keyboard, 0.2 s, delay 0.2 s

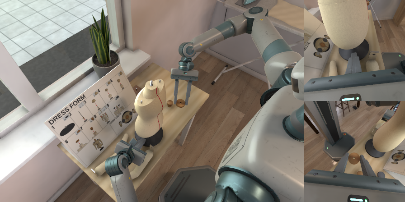R 177 820 586, -5 79 -62, -100 0 8, 46. L -13 919 412, 36 65 67, 88 0 -47, 0. Base. Camera 948, 3 81 58, 100 -4 0

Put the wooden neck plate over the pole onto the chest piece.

R> a9 r45 s7 e7 x10
